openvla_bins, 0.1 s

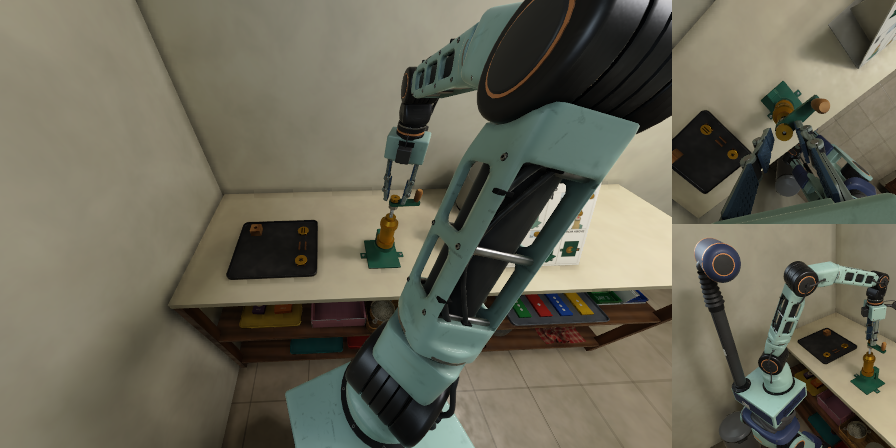R 175 -86 658, 0 70 71, 92 27 -27, 38. Base. Head -22 45. Camera 1497, 0 -71 -71

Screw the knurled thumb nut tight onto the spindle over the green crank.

128 128 128 128 119 120 24 128 128 128 128 128
